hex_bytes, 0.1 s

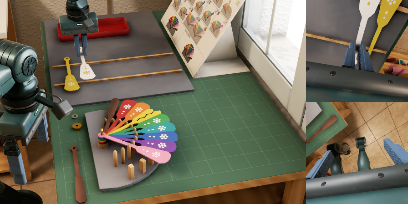R -228 610 685, 0 100 0, -15 0 -99, 110. L -221 738 1315, 0 100 0, -97 0 -25, 9. Base. Camera 808, 0 58 82, 100 0 0

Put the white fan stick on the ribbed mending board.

8008008008008008000007E580289D800800800FFF800800800
